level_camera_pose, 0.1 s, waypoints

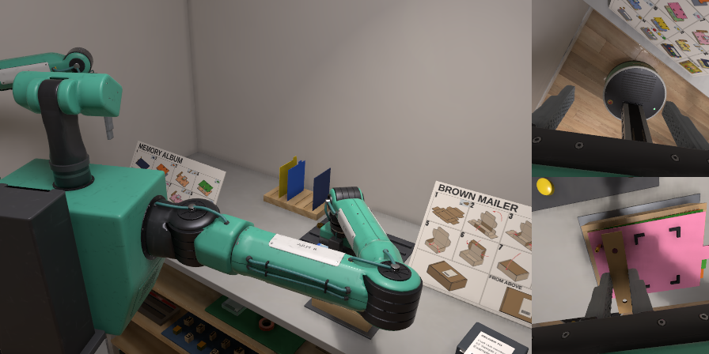R 195 783 1025, -1 100 -1, 79 0 -61, 21. L -514 499 1300, 0 100 0, 98 0 -22, 110. Base. Camera 893, 0 44 90, 100 0 0
R549696506499600499579500439021 L372625575500600500598500478110 B500500500

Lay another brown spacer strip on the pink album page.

R546696508499600501579501439012 L371625575500600500598500478110
